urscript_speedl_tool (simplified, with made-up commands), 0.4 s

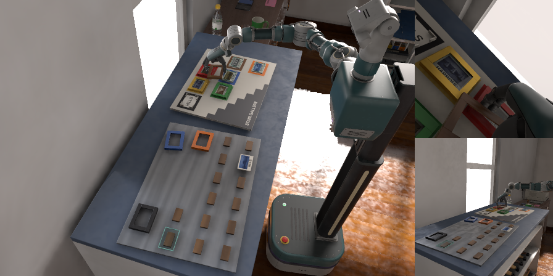R 56 1087 1417, 12 99 2, -98 11 18, 71, tips 15 3 125, 24 88 126, 6 88 125, -10 42 56, -22 41 51. Base. Camera 1144, 1 75 66, 100 -1 0

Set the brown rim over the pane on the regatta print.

speedl(in_tool([0.000, 0.000, 0.000, 0.00, 0.00, 0.00]), a=5)
rq_move(106)
set_thumb([0.000, 0.000, 0.000])
set_index([0.000, 0.000, 0.000])
set_middle([0.000, 0.000, 0.000])
set_ring([0.000, 0.000, 0.000])
set_little([0.000, 0.000, 0.000])
set_base([-0.028, -0.090, -0.404])
